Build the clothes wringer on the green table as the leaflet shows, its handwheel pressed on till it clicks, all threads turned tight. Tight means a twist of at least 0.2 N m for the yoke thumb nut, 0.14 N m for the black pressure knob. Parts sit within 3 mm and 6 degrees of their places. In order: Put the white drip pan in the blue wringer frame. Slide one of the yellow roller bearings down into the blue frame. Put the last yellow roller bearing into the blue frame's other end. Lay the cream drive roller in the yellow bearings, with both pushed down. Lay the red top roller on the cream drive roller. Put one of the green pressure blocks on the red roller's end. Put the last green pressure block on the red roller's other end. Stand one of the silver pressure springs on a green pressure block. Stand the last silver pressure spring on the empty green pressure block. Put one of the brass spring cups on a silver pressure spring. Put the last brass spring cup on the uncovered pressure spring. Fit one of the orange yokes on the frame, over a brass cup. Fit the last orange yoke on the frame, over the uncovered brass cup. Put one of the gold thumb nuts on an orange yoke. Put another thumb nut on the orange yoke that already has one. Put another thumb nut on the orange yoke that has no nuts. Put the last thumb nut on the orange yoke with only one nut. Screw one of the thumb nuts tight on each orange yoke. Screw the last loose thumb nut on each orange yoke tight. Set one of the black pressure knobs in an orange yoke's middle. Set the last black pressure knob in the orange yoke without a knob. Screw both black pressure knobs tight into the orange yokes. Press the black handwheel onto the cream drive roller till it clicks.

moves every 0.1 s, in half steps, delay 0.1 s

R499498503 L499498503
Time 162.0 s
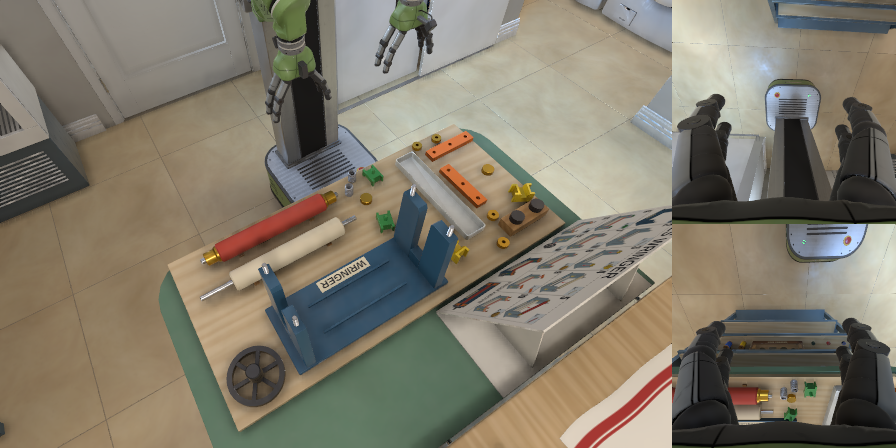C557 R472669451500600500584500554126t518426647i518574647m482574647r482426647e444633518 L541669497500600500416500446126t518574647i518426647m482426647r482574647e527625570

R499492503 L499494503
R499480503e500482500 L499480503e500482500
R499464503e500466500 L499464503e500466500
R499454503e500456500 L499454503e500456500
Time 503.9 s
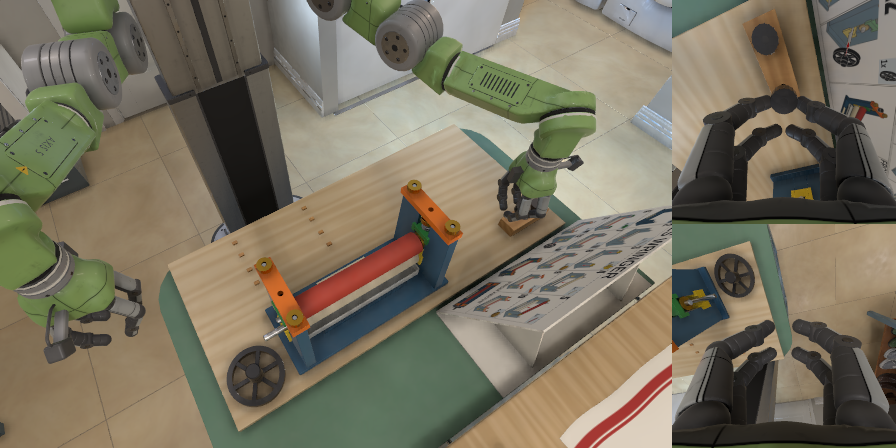C557 R419635298500600500406500466019t518483646i518517647m482517646r482483647e404589372 L588673374500600499519499402023t518519646i518480646m482492643r482509643e527607424

L436406478
L426414469
L418424466502502504500t500494498i500509497m500499500r500501500
L412432464i500508498m500498501r500502501
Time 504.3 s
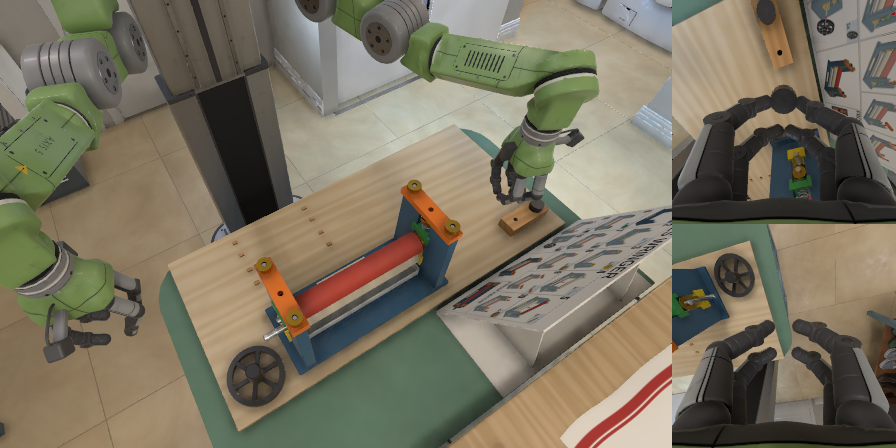C557 R419635298500600500406500466019t518483646i518517647m482517646r482483647e404589372 L575654369501600499518499402023t518519647i518480646m482493643r482508643e519603423

L409438461t500495498m500497501r500503501
L406442458i500507498
L403450457
L401454453t500494498i500510497m500501500r500499500
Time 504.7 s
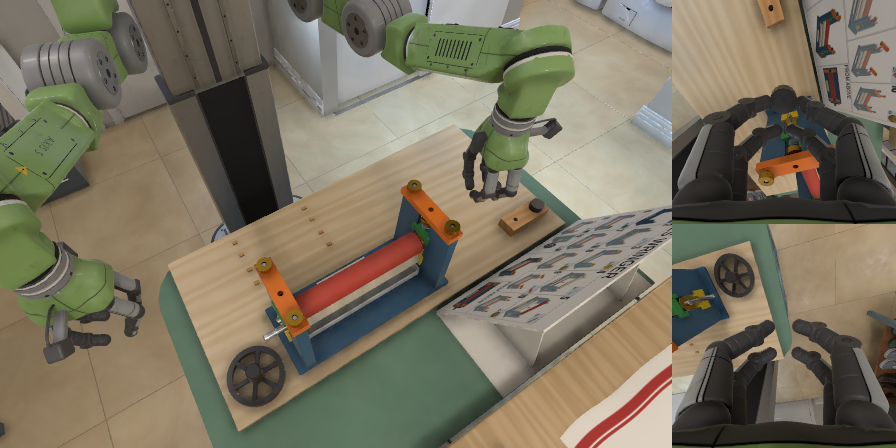C557 R419635298500600500406500466019t518483646i518517647m482517646r482483647e404589372 L556641360500600500518500402024t518519646i518479647m482490644r482511644e511598420

Re501502497 L401460453502502504500t500493498i500511497m500502499r500498499e464462476
L402462451r500497499
L404466450m500502499
L402472449
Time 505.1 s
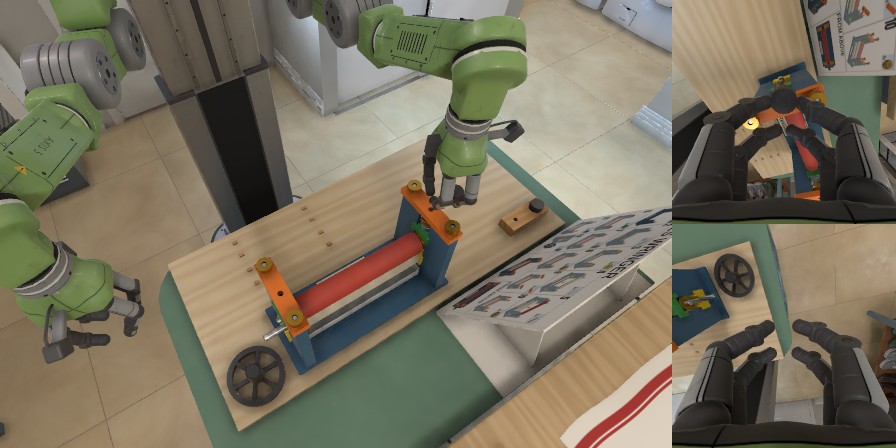C557 R419635298500600500406501466019t518483646i518517647m482517646r482483647e404589372 L535633349499600500517501401023t518519647i518480647m482492643r482509644e503592415

L401474447
L403480446i500509497m500499500r500501500
L403484446499500503500t500494498
L402488444i500508497m500498501r500502501
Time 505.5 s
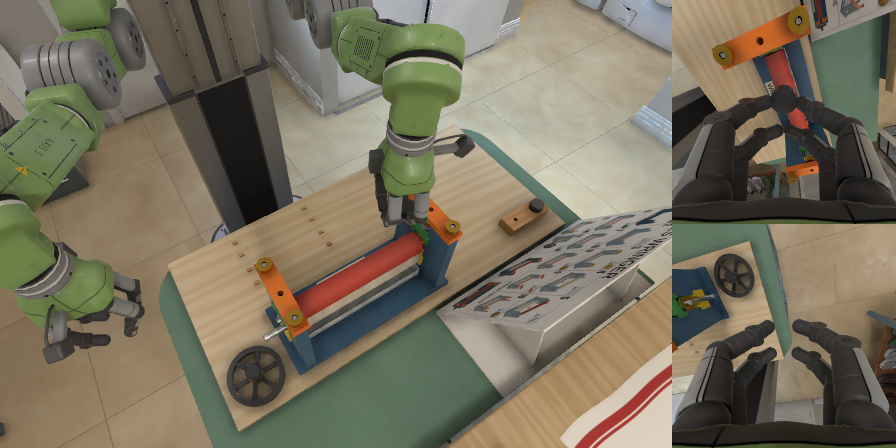C557 R419635298500600500406500466019t518483646i518517647m482517646r482483647e404589372 L514629337499600501517501401023t518519647i518480647m482492643r482509643e495589407

L402492444
L404496443498502501500t500493498i500510497m500501500r500499500
L404502443
L403508446
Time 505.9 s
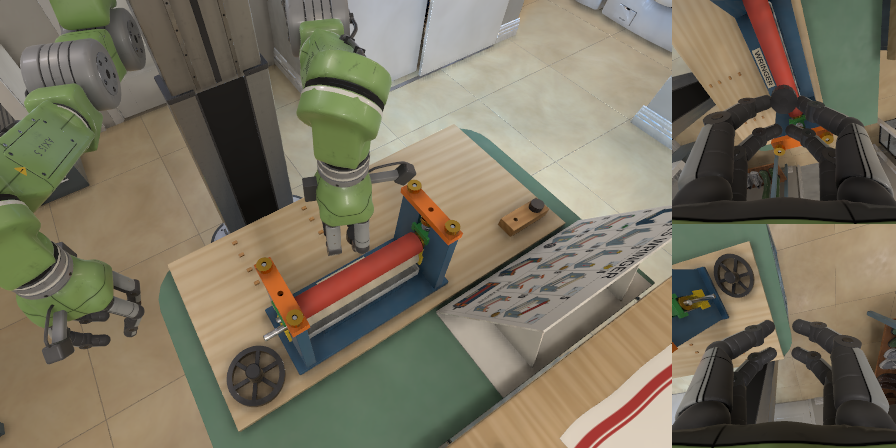C557 R419635298500600500406501466019t518483646i518517647m482517646r482483647e404589372 L493628325498600501516501401023t518519647i518480646m482491644r482510644e486587397

Re500502496 L404514450e458482457
L407520455497500503500t500494498i500509497m500499500r500501500e457478462
L424520470t500495498i500508498m500498501r500503501e465490474
Re501494497 L450516485i500507498m500497501e478502484
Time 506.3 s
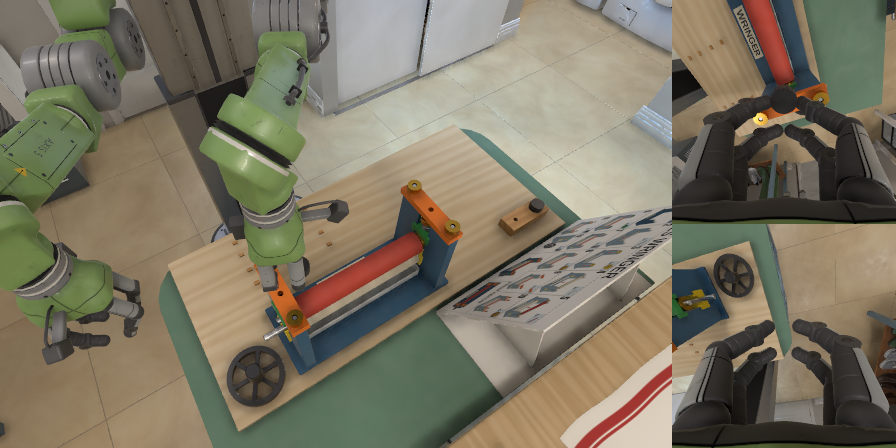C557 R419635298500600500406501466019t518483646i518517647m482517646r482483647e404590372 L473632314497600501516502401023t518519647i518480646m482492644r482509644e477583389

L476508495e488502492
Lt500494498i500509497m500500499r500499500e498502496
Lt500493498i500510497m500502499r500498499
Lm500503499r500497499
